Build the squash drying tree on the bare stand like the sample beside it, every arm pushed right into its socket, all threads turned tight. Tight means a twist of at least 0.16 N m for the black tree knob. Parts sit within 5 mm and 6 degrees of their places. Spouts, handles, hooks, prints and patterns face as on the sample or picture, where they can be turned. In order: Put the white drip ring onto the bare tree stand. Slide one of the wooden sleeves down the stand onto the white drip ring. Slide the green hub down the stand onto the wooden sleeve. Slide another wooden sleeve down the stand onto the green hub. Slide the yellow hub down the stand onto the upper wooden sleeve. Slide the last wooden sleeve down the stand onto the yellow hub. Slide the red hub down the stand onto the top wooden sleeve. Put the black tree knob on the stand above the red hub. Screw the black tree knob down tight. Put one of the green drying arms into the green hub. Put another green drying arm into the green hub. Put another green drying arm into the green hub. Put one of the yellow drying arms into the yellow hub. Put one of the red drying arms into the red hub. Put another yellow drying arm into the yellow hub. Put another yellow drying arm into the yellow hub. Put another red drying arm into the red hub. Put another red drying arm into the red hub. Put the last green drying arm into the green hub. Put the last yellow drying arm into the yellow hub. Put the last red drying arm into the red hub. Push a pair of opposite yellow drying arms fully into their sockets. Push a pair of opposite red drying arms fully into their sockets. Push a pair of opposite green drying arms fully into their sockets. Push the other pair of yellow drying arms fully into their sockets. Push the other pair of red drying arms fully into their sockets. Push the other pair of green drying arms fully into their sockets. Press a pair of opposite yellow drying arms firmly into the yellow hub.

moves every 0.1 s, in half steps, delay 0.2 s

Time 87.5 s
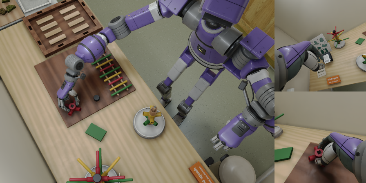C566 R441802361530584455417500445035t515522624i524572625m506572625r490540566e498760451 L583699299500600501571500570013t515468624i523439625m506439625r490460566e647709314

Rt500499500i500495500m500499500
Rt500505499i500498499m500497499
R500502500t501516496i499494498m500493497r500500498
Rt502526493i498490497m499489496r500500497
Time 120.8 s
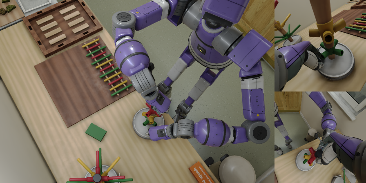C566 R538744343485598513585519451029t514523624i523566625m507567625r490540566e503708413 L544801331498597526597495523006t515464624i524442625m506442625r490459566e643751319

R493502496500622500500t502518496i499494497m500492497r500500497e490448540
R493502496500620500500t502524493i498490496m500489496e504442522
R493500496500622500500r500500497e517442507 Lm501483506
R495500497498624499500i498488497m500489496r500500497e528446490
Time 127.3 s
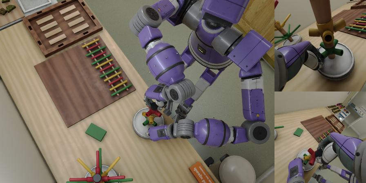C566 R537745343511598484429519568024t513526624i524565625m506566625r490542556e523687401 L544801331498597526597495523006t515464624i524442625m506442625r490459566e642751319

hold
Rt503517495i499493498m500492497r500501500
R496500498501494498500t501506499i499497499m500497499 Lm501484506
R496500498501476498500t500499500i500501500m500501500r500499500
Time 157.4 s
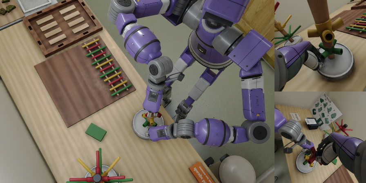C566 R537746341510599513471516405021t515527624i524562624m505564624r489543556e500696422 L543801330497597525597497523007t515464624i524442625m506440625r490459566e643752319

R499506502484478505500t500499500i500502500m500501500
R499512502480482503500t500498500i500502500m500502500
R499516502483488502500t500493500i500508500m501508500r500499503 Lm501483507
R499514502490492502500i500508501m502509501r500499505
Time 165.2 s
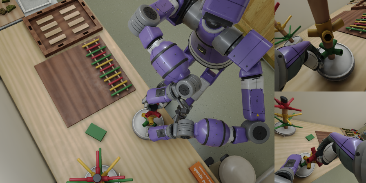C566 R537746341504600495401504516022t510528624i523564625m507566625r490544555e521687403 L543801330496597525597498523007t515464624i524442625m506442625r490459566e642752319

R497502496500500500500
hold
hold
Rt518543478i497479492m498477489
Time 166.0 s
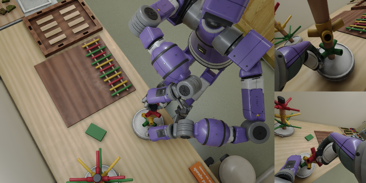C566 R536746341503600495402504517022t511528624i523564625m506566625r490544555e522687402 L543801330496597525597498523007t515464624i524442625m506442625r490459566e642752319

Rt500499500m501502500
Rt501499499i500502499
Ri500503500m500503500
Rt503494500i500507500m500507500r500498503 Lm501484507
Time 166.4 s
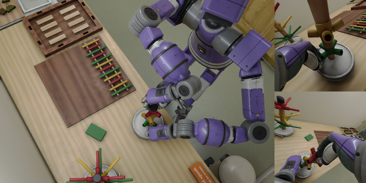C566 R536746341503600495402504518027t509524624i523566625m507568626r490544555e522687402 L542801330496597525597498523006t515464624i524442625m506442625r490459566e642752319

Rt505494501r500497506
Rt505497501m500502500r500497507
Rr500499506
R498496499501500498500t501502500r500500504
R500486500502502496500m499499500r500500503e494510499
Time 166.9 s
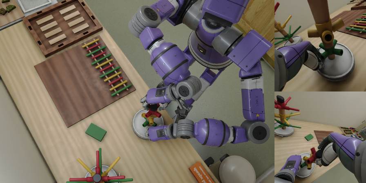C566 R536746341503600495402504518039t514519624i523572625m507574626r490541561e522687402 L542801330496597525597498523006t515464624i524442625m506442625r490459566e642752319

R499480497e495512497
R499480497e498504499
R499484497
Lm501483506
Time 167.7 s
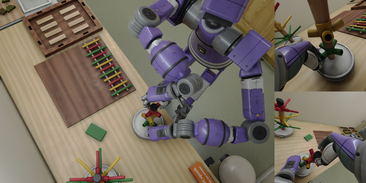C566 R537741341505600496402506519037t515521624i523573625m506573626r490540566e521688402 L543801330496597525597498523007t515464624i524442625m506442625r490459566e642752319

R452470522502468496500t500505500i500495501m500498500e457478552 L517450468500496496500t500515500i500485500m499465502
R424480537502458492500t501511497i500496499m500496498r500500499e426492581 L521424452496494495500m499489497
R404498549502450488500t500501500i500499500m500499500r500500501e408512601 L509398462492492494500m500509496
R399514558502446488500t500502501i500496500m500496501e408526614 L492380485490490493500m500516497
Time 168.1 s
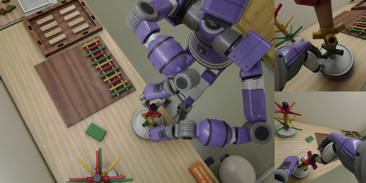C566 R532737343506600497400507506022t515528624i523566625m506565625r490540566e517684408 L545796327498597525597496524036t515474624i524432625m506413630r490459566e644749318

R402528561499446488500r500500501 L480374499491488491500m500512498
R405534563497446489500t500506498i500497499m500497499r500500499 L478370504491488491500
R414540563494448490500t502523492i499489496m500489495r500500497 L478376516493490492500
R420544566493446492500t499500500i500499500m500499500r500500499 L477376526493490492500
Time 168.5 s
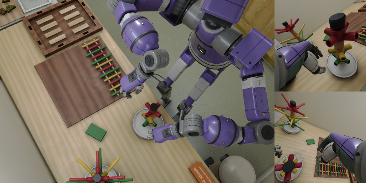C566 R512738354515599502406515469017t515531625i523563625m506563626r490540566e498689431 L545772322501598519595493531040t515480624i524426625m506424626r490459566e640739315

R429546566492448494500t499493503i500502502r500500501e471554618 L476392541494490490500
R439546563491452495500t499488504i501505502 L477416551497490489500e425442501
R446546560488454496500m500502501 L479440557497490489500e431448506
R454546557488456496500 L481462558497490489500
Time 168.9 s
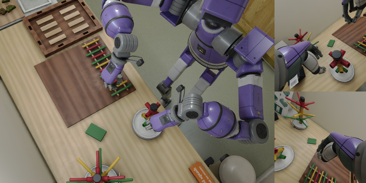C566 R495747368520598504426518435007t515537623i523560625m506559624r490540565e489701456 L540747327506599514592489539039t515480624i524426625m506426625r490459566e625728312

R458546557490458497500 L485488551496490491500
R463544553491460500500 L490506536498492492500
R468540551490462502500 L497510519
R472540549491464500500
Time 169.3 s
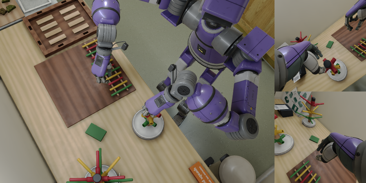C566 R485757381522598503451513414014t515532625i524561625m506561625r490540566e489711475 L536737339512598512587483546039t515480624i524426625m506426625r490459566e612719314

R476540550491464500500 L500502500500500500500
R477540549490466502500
R479540552489466503500
R482542551489466503500
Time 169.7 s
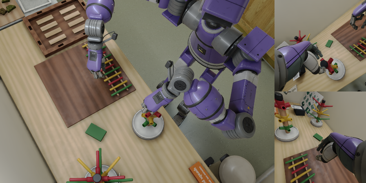C566 R479765391521598501476507403014t515532625i524561625m506561625r490540566e491718486 L536739341514598512586482548039t515480624i524426625m506426625r490459566e610719315

R484542552489466503500
R485542553489464503500
R488544557490464506500
R490546558490464506500
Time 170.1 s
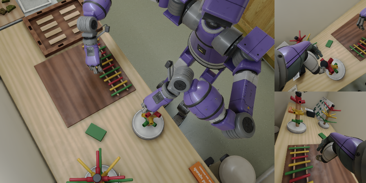C566 R475773402519598498500498400014t515532625i524561625m506561625r490540566e494721493 L536739341514598512586482548039t515480624i524426625m506426625r490459566e610719315

R493548560489464508500
R494548562489464508500
R497548562490466511500
R500544556491470509500
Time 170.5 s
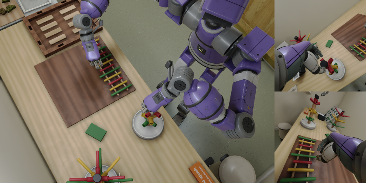C566 R473783414515599495526491404014t515532625i524561625m506561625r490540566e497724498 L536739341514598512586482548039t515480624i524426625m506426625r490459566e610719315

R502542551493474510500
R503536542494478508500
R503530533494484506500
R503528524497490505500
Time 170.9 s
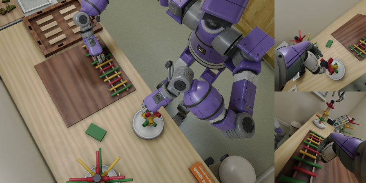C566 R472792426510599491547487413014t515532625i524561625m506561625r490540566e499725501 L536739341514598512586482548039t515480624i524426625m506426625r490459566e610719315

R502516513
R503506504500498500500
hold
hold
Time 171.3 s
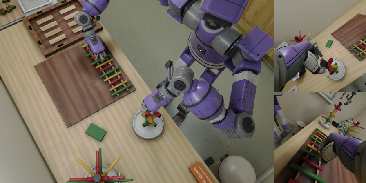C566 R473798431507599489554487417014t515532625i524561625m506561625r490540566e500726503 L536739341514598512586482548039t515480624i524426625m506426625r490459566e610719315

hold
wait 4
R502514501 L501514503
R502528501499500502500 L501528503499500502500
R502534501 L502534501
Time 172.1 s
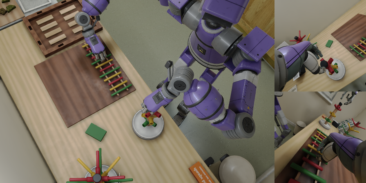C566 R473798431508599489555486417014t515532625i524561625m506561625r490540566e500726503 L536739341514598512586482548039t515480624i524426625m506426625r490459566e610719315

R502528501 L502528501
R499516502 L500516500
R499506502 L500506500
hold
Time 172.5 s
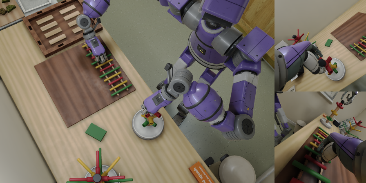C566 R474804431507599488555486417014t515532625i524561625m506561625r490540566e500728502 L536745342513598512586483548039t515480624i524426625m506426625r490459566e611723314

hold
hold
hold
Rt500506500i500495500m500495500 Lt500496500i500504500m500505500
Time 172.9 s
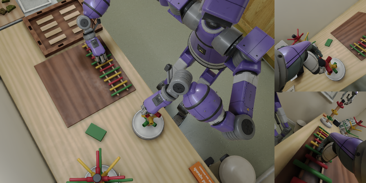C566 R473804431507599488555486417014t515532625i524561625m506561625r490540566e499728501 L536745342513598512586483548039t515480624i524426625m506426625r490459566e612723314

hold
Rt500506500i500495500m500495500 Li500504500m500505500
Rt501505498i499498499m500498498 Lt500501500i500504500m500505500
Rt502516494i498493497m500493496r500500498 Li500504500m500505500
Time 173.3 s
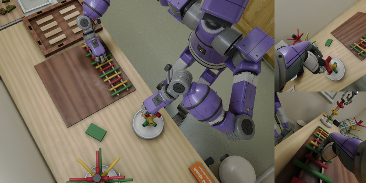C566 R473804431507599488555486417009t515535625i524559626m506558626r490540566e499728501 L536745342513598512586483548033t515478624i524429625m506430625r490459566e612723314

Rt503526489i497489495m499489494r500500497 Li500504500m500505500
Rt503529487i497487494m499487493 Li500504500m501500500
Ri498487495r500500497 Li500504500
Rt504527488r500500497 L500500500i500504500
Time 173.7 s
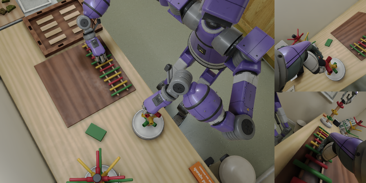C566 R473804431507599488555486417006t515537624i523558625m506558625r490540564e500728502 L536745342513598512586483548030t515479624i524434625m506434626r490459566e612723314

Lt500498500i499500500m500501500
Rm499487494r500500497 Lt500489498i499504499m499506498r500500498
Lt501482496i499507498m499509497r500500497
R501490498t503527488r500501497 Lt501485497m500507497
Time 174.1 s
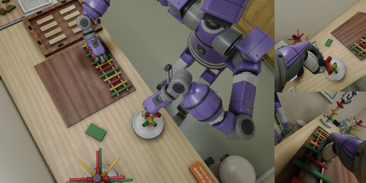C566 R473804431507599488555486417005t515537624i524558625m506557625r490540561e500728501 L536745342513598512586483548028t515479624i524436625m507434625r490459566e612723314

R501468498499500497500 Lt501484496i499507497m500508497r500500497
R513452484500502496500 Lt501481495i498509497m500509496r500500497
R536450453502504492500r500501499e496484498 Lt501480495
R557456426504506488500 Lt501479494i499510497m499510496r500500497
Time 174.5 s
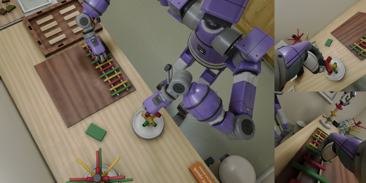C566 R474800431508599488554485417005t515537624i524558625m505557625r490541557e500727502 L536745342513598512586483548025t516477624i524438625m506436625r490459562e612723314

R572462411505508487500
R583472411505510487500r500501499 L500502500t501478494m499511496r500499497
R587478413504510488500 L500504500i498510497m500511496r500499497
R590482416501508489500 L501508498t501477493
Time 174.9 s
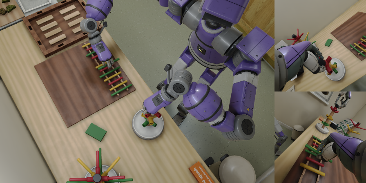C566 R487791416515598491549484414005t515537624i524558625m505557625r490542557e499725500 L536745342513598512586483548024t516476624i524438625m506436625r490459559e612723314

R591484417498508487500 L501510498t501475493i498511497m500511496r500499498
R597488420495508484500e480504457 L500512500t501472491i498512496m500512495
R598490423493506483500 Lr500499499
R599492428490504481500
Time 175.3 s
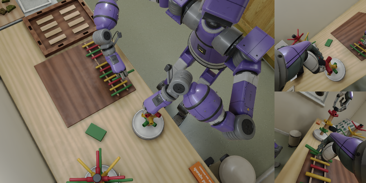C566 R506787398523597490542481411005t515537624i524558625m505557625r490543556e495727494 L536746342513599511586483548024t516476624i524439625m506437625r490458556e612724314

R602494432486504479500
R602494436479502475500
R601496438473500470500
R593498443469496468500
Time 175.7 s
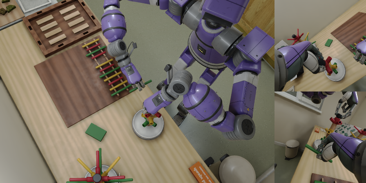C566 R528786382536591482536468412005t515537624i524558625m505557625r490543556e491730483 L536746342513599511586483548023t516476624i524439625m507437624r490457555e612724314

R580500452467494469500
R560500459466494471500
R543500466466492471500
R528502469469492472500
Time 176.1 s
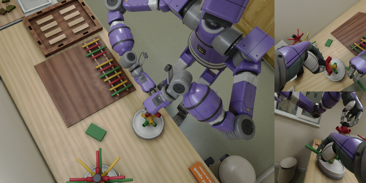C566 R548784371556575465529443423005t515537624i524558625m505557625r490543556e493746475 L536746342513599512586483548023t516476624i524439625m507437624r490457555e612724314

R517504473474492477500e559592482
R508504477479494480500e555576482
R500506482486496484500e543554482
R499506486490498488500e531534485
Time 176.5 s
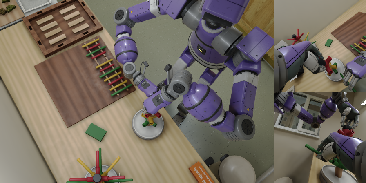C566 R554784364570555455521423439005t515537624i524558625m505557625r490543556e504767471 L536746342512599511586483548023t516476624i524439625m507437624r490457555e612724314

Re515516492
Rt502527488i497486494
hold
R498500499
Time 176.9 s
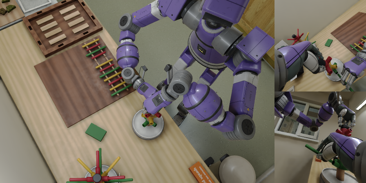C566 R554784362575547453516419444005t515537624i524558625m505557625r490543556e511775468 L536746342512599512586484548023t516476624i524439625m507437624r490457555e612724314

hold
hold
R496500498
R494500494501500498500 Lt501471490m499511496
R492502494e508508493
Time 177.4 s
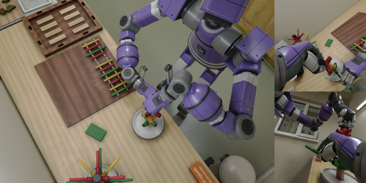C566 R554784362575547453516419444005t514537624i524557625m505558625r490543556e511775468 L536746342512599511586483548023t516476624i524439625m507437624r490457555e612724314

R494502494e512512495
R494504494e510512494
R493504492e508510493
Re506506494
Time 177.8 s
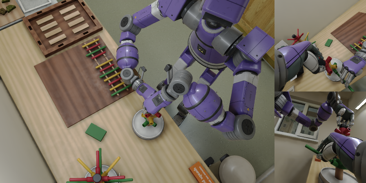C566 R553785361575547453516419444005t514537624i524557625m505558625r490543556e512777467 L536746342512599511586484548023t515476624i524439625m506437624r490457555e612724314

hold
hold
R494504494
R491506491
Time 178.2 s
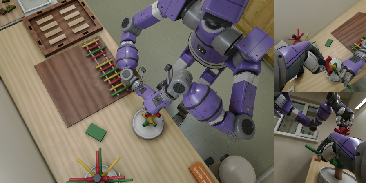C566 R552785360575547453516419444005t514537624i524557625m505557625r490543556e513778467 L536746342512599511586484548023t515476624i524439625m506437624r490457555e612724314

R488504489
R488504489
hold
R492504494
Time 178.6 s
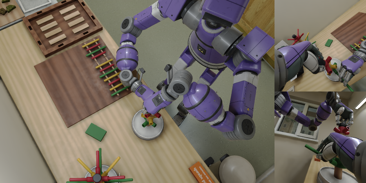C566 R551785359575547454516419444005t515537624i524557625m505557625r490543556e513778465 L536746341512599511586484548023t515475624i524438625m506436625r490457555e612724314

hold
hold
R498500499500500500500
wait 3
R500500500
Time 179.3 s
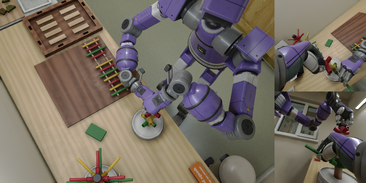C566 R551785359576546454516419444005t514537624i524557625m505557625r490543556e513778465 L536746341512599511586484548023t515475624i524438625m506436625r490457555e612724314

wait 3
Rt502519492i498490496m500491496
Rt500506498i499497499m500497499
Rt500499500i500501500m500501500
Rt500499500i500502500
Rt500499500i500502500m500502500
Rt500498500i500502500m500502500
Rm500502500
